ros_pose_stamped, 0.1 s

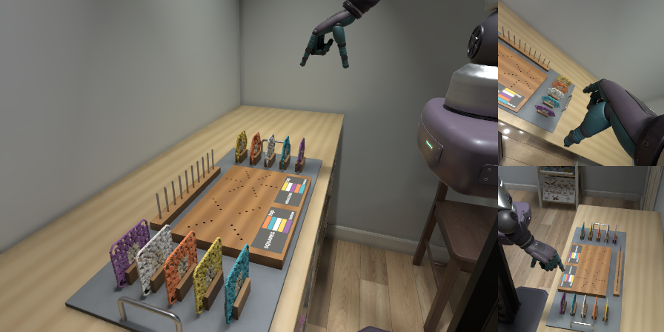R 374 -302 329, 0 0 -100, 100 0 0, 72, tips 15 -12 123, 15 105 124, 6 44 77, -10 40 70, -22 38 63. Base. Camera 277 588 421, 30 -85 -43, -94 -34 0
pose: {position: {x: 0.3736, y: -0.3017, z: 0.3287}, orientation: {x: -0.707, y: -0.707, z: 0.000, w: 0.001}}
gripper: {position: 0.0718}
thumb: {thumb_x: 0.0151, thumb_y: -0.0122, thumb_z: 0.1230}
index: {index_x: 0.0153, index_y: 0.1054, index_z: 0.1238}
middle: {middle_x: 0.0059, middle_y: 0.0437, middle_z: 0.0768}
ring: {ring_x: -0.0096, ring_y: 0.0396, ring_z: 0.0697}
little: {little_x: -0.0215, little_y: 0.0381, little_z: 0.0628}
base: {forward: 0.0000, left: 0.0000, turn_left: 0.000}

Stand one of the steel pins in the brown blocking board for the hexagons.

pose: {position: {x: 0.3767, y: -0.2996, z: 0.3264}, orientation: {x: -0.707, y: -0.707, z: 0.000, w: 0.001}}
gripper: {position: 0.0610}
thumb: {thumb_x: 0.0151, thumb_y: -0.0022, thumb_z: 0.1240}
index: {index_x: 0.0153, index_y: 0.0954, index_z: 0.1248}
middle: {middle_x: 0.0058, middle_y: 0.0432, middle_z: 0.0743}
ring: {ring_x: -0.0098, ring_y: 0.0399, ring_z: 0.0661}
little: {little_x: -0.0215, little_y: 0.0389, little_z: 0.0592}
base: {forward: -0.0002, left: 0.0001, turn_left: 0.000}
